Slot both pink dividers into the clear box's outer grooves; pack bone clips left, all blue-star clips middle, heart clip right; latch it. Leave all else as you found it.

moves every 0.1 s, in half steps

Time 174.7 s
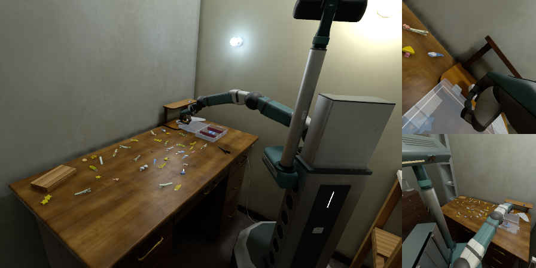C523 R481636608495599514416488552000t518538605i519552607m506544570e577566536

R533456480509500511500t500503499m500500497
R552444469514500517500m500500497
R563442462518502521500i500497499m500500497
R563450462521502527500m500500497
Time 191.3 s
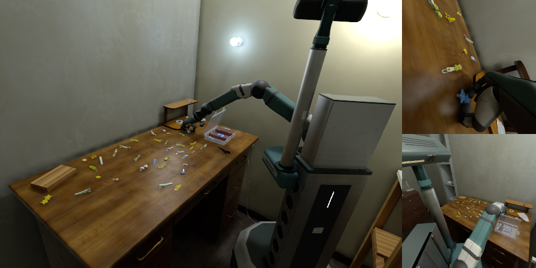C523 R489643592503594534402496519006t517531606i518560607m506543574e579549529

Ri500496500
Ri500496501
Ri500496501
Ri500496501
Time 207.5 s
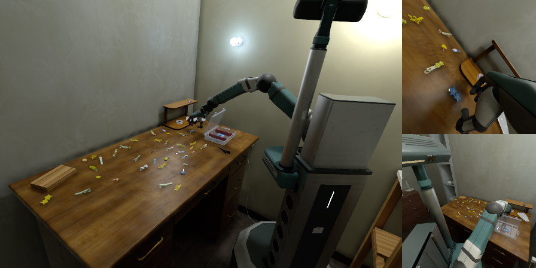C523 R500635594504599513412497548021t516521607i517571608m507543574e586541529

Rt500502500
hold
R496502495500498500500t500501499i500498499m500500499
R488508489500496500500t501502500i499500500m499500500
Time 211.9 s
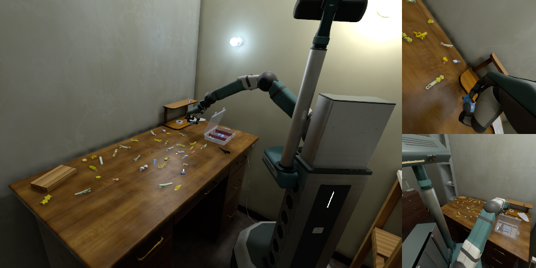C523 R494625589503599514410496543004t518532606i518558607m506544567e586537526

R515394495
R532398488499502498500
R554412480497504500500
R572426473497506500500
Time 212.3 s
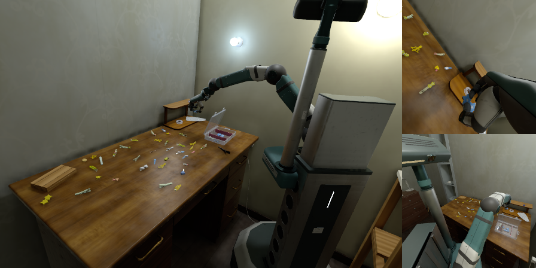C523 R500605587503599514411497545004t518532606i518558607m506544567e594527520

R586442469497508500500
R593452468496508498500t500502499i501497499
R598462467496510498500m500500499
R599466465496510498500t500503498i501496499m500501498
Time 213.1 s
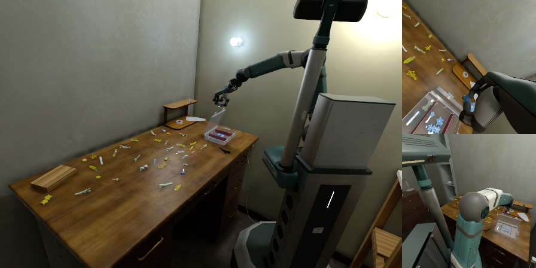C523 R539589573505600509417499556004t518533606i519558608m506545564e625506500

R583540474495512497500
R563572481493508495500
R536596490493504495500
R515606495495502494500t499500499i500498499m500500501
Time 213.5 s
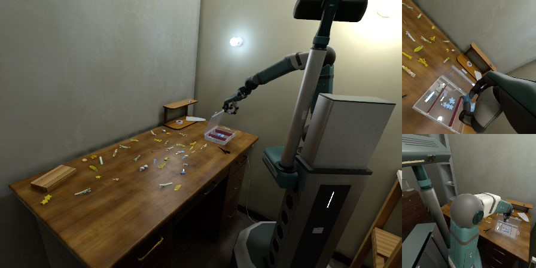C523 R552601568507600505421503561004t518533606i518558608m506545563e629505498

R501610502495500494500m500499502
R495610504494500492500m500499503
R491604508492500491500m500499503
R487596509492500491500
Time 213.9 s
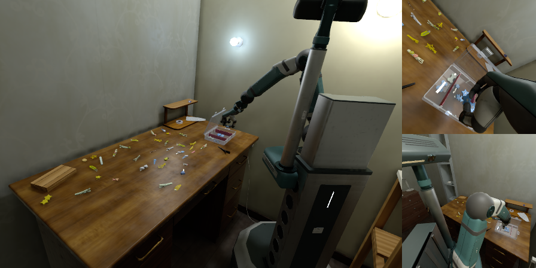C523 R552623568513599500421510560004t517532606i518558608m506544566e618510508

R485576507492500491500
R487554506494500492500i501497499
R491532505495500494500
R493522504
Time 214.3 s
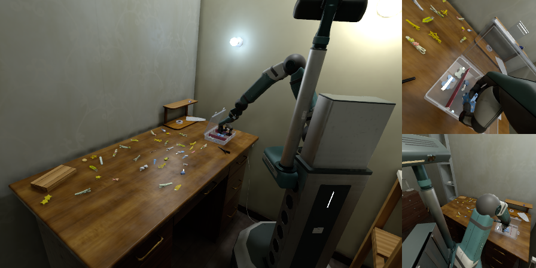C523 R549636570518598494422518559004t517532606i519558608m506544567e609516516

R494514502499500498500i500498499
R497510503499500498500
hold
R500502500
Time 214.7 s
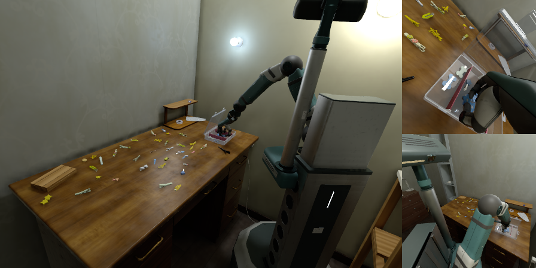C523 R549638570519598493422520559004t517532606i518558608m506544567e608517518

hold
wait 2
Ri500499500
R500498500t500499500i500501500
Rt500496500i500503500
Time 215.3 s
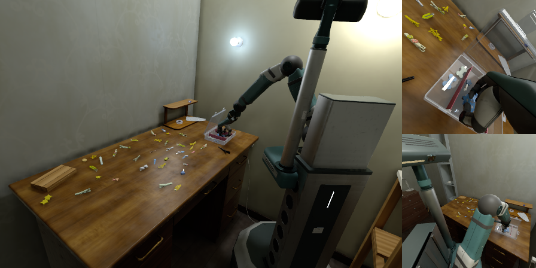C523 R548638570519598493422519559004t517532606i518559608m506544567e608517518

Rt500494500i500505499
Rt500491502i499509500m500500503
Ri499507500m500500505
Rt499495500m500500505
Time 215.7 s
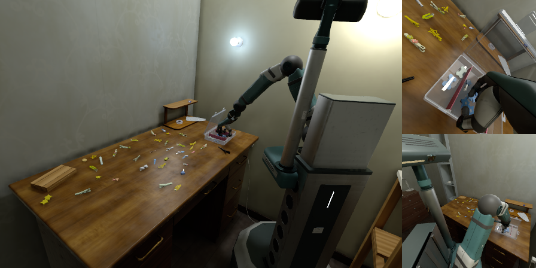C523 R548638570519598493422519559017t517523608i518567608m506543570e608517518

Rm500500504
hold
R500498500t500500499
R502488499501500502500t500501499
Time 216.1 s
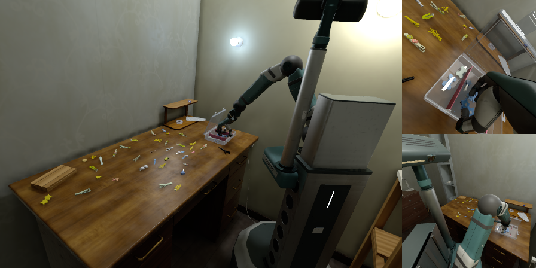C523 R548638570519598493422519559020t516521607i517568608m506543574e608517518

R503476497
R504462489504498505500t501502500
R497454479505496506500
R479460447504492507500t501502500
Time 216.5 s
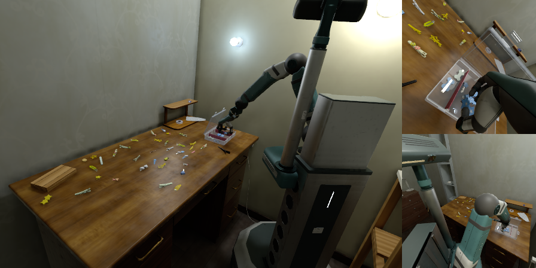C523 R549631568516599496420516559018t517523606i517568608m506543574e612513513

R460476419502486509500t500502500
R447494401501480507500
R442502397501480507500
R442508397498480507500
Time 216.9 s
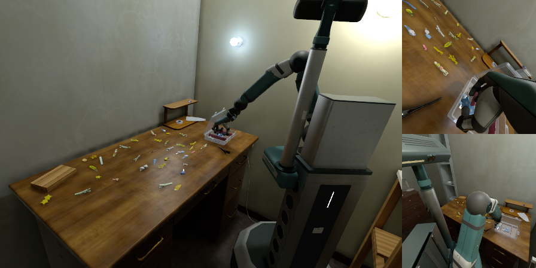C523 R539628551511599499413510549016t517524606i517568608m506543574e612511505

R440510396498480507500
R439510394498480507500
R439510394498480507500
R439510394497480505500t499500500
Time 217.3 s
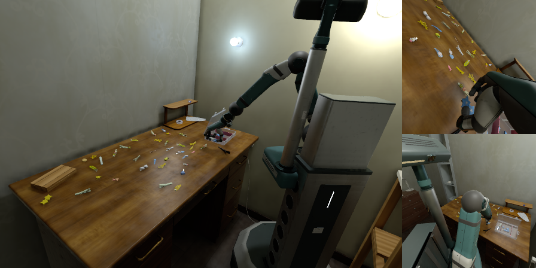C523 R529630533508600500408507538016t517524606i517568608m506543574e607512500

R439508394497480505500
R440508393497480508500
R442510395497482508500
R442510395495482507500
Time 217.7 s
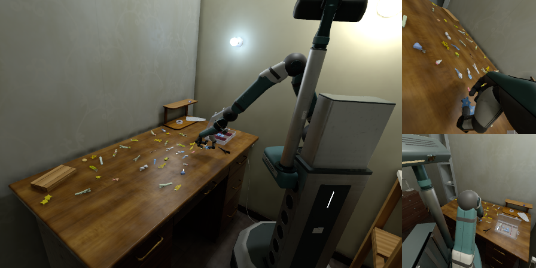C523 R515632510503600499403503523016t516525606i517568608m506543574e601514495

R442510395495482507500t500499501
R440510393495484507500
R442510395495484507500
R445510402494486505500t501500500
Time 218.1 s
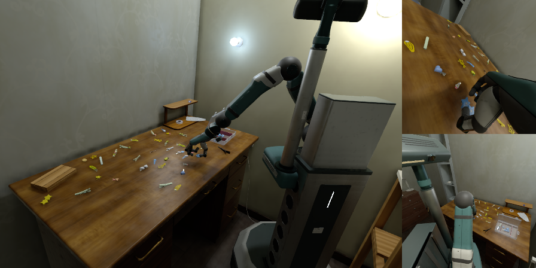C523 R504634490500600496401500511017t516524607i517568608m506543574e594518489

R452508412495488504500
R464504433495492504500
R478502456498494504500
R488502473
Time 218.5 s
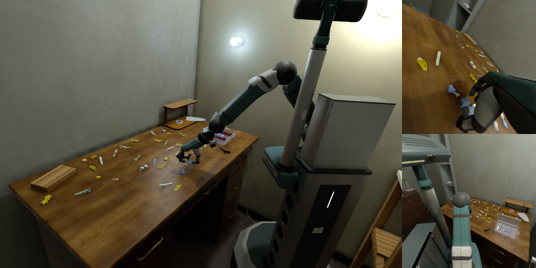C523 R496635477498600494400498505017t517524607i517568608m506543574e589522484

R493502485498498501500t500500499
R495500491
hold
R500500497
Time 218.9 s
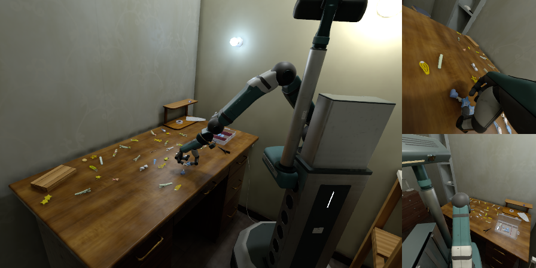C523 R495635474497600493400497504017t517524606i517568608m506543574e588522483

hold
hold
hold
R511492519502502499500t500501500i500499499
R524484543502506499500t500503500i500497499m500500498
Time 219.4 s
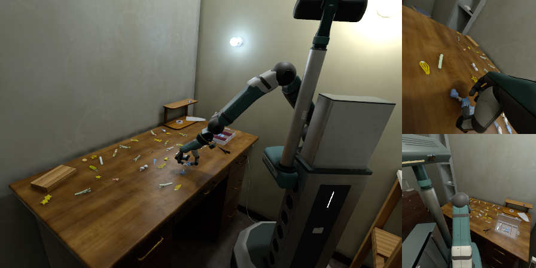C523 R495635475497600494400498504017t517524606i517568607m506543574e588522483

R538476570503510497500i500496499m500500497
R548476588503512495500t500503499m500500497
R555480598505514493500t500503499i500497499m500500497
R558486603505516493500i500498500m500500497
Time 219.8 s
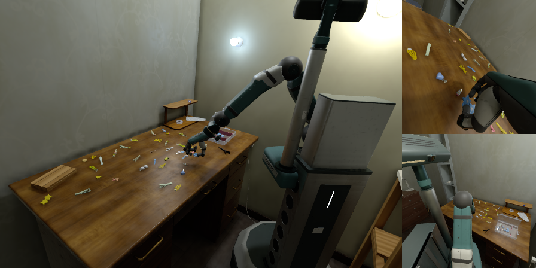C523 R504631491500600496401500512011t517528605i518564606m506543570e596516489

R558490603503516495500t500502500i500498500m500500497
R558490605503516495500t500502500i500498500m500500497
R558492605505518493500t500502500i500498500
R560494607505518493500t500500501i499502501m500500506
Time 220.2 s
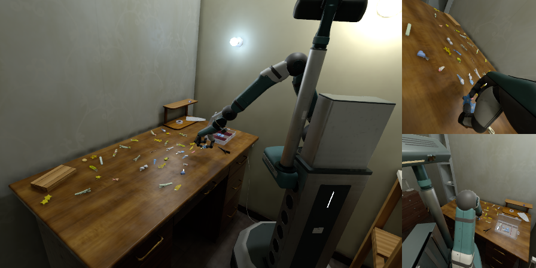C523 R516629511503600498403503524007t517530605i518562606m506544567e604512494

R561494606503520495500
R561494606503520495500t500498502m500500506
R561494606502520493500
R560494607502520493500
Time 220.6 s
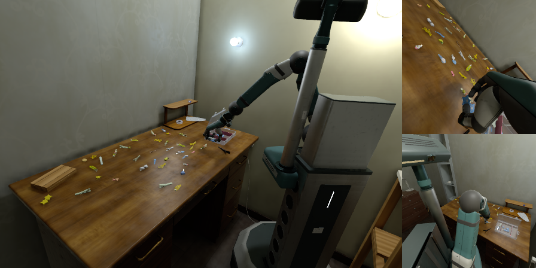C523 R528628531507600499408506538009t517529607i518564608m506543573e610511500

R561492608502520493500
R562492607502520493500t501499500
R562496607502520493500
R560500607502520493500
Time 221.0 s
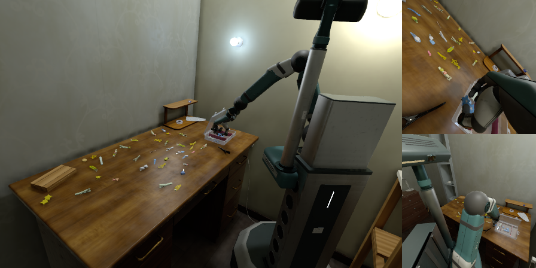C523 R540626552511599499414510551010t518528607i518564608m506543574e614510505

R556514602500518494500t500500499
R547526592499516493500
R528538563498510494500t500501499
R509540532499504496500
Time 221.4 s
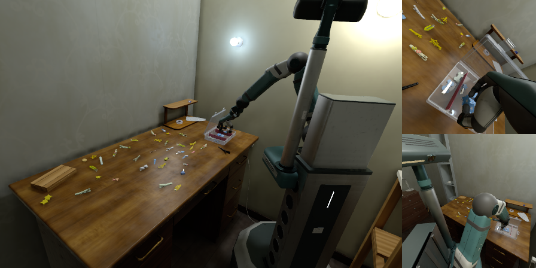C523 R549631568515599496421514560010t518529606i518564608m506543574e612513513

R500534513
R498524507t499500500
R498518504499500498500t499500500
R498512501
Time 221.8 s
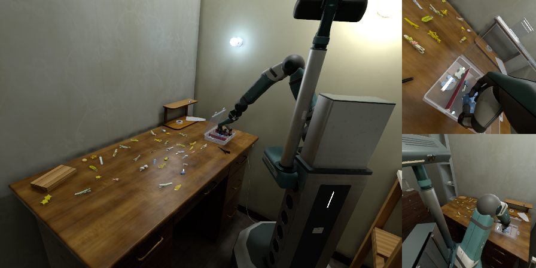C523 R548637570516599496421516560009t517529606i518564608m506543574e609516517

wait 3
Rm499499501
Rm499501503
Rm499501503
Rm500501503
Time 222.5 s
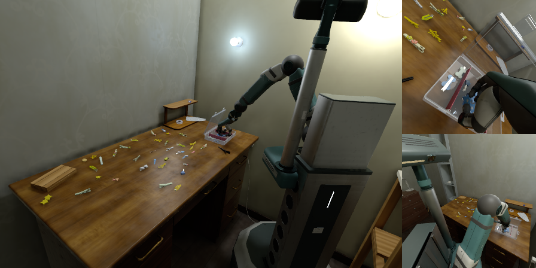C523 R548637570517598495421516560010t517529606i517565608m506543576e608516517

Rm500500502
hold
Rm500500502
hold
Rm500500502
Rm500499501
Rm500499501
Rm500499501
Rm500500502
R500496497503498503500
